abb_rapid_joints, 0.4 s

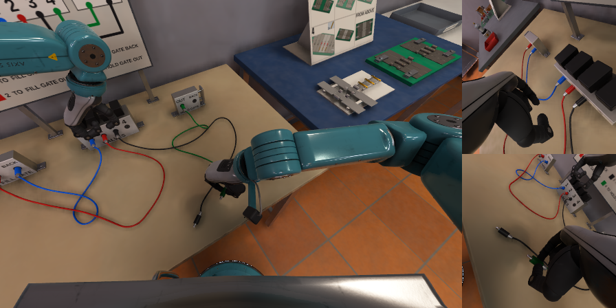R joints 76 27 -89 128 47 -71 43, 339 9 47, -5 -8 -100, 49 86 -10, 0, tips 17 36 105, 19 57 107, 6 44 63. L joints 115 44 -118 94 -86 99 -13, 488 326 110, 8 -15 -99, 50 -85 17, 11, tips 17 -29 106, 17 -66 108, 7 -44 74. Torso joints 271. Base. Head -1 56. Camera 154 -2 493, 56 -1 -83, -2 -100 0
T_ROB_R: MoveAbsJ [75.8,26.9,-89.3,128.4,47.2,-71.1,42.8], vmax, fine, tool0;
T_ROB_R: g_MoveTo 0.0;
T_ROB_R: Set_thumb [17.0,36.5,104.8];
T_ROB_R: Set_index [18.6,56.5,107.2];
T_ROB_R: Set_middle [6.4,44.3,63.1];
T_ROB_L: MoveAbsJ [114.6,44.0,-118.1,94.4,-85.6,99.0,-13.4], vmax, fine, tool0;
T_ROB_L: g_MoveTo 10.7;
T_ROB_L: Set_thumb [17.3,-29.0,106.4];
T_ROB_L: Set_index [17.4,-65.7,107.7];
T_ROB_L: Set_middle [6.6,-43.8,73.9];
Set_torso [270.6];
Set_base [0.0,0.0,0.0];
Set_head [-1.2,56.1];

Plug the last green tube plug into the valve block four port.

T_ROB_R: MoveAbsJ [74.8,21.4,-85.9,124.6,44.0,-87.9,67.2], vmax, fine, tool0;
T_ROB_R: g_MoveTo 0.1;
T_ROB_R: Set_thumb [19.7,53.5,94.8];
T_ROB_R: Set_index [22.2,39.6,96.0];
T_ROB_R: Set_middle [6.4,44.3,63.0];
T_ROB_L: MoveAbsJ [114.4,43.9,-118.1,94.3,-85.6,98.9,-13.4], vmax, fine, tool0;
T_ROB_L: g_MoveTo 11.0;
T_ROB_L: Set_thumb [17.2,-28.3,106.7];
T_ROB_L: Set_index [17.2,-65.4,107.6];
T_ROB_L: Set_middle [6.6,-43.9,74.1];
Set_head [-1.0,55.9];
